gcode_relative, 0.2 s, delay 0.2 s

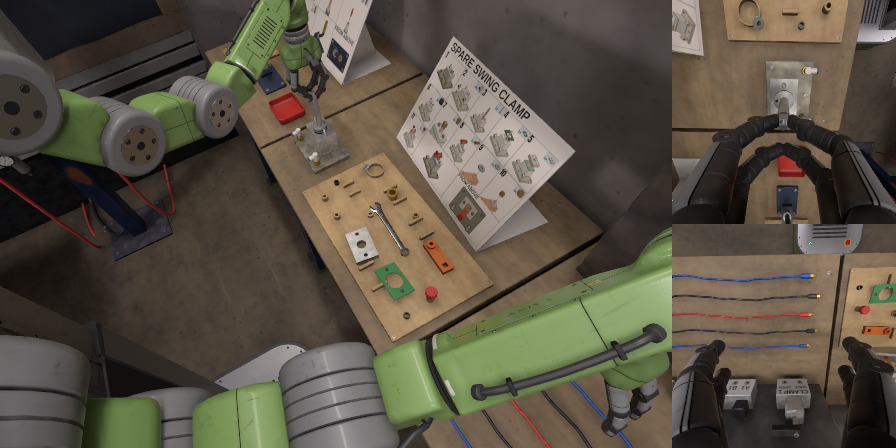R 561 -319 270, 0 0 -100, 0 100 0, 126, tips 18 -74 147, 18 74 147, -18 74 147, -18 -74 147. L 547 489 183, 0 0 -100, -100 1 0, 4, tips 18 9 146, 18 -11 146, -18 -5 145, -18 4 146. Base. Camera 299 -316 817, 15 53 -83, 88 -46 -14

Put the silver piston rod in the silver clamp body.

T2 G91 G1 X-0.3 Y-0.2 Z-4.9 A0.0 B0.0 C0.0 S0.0
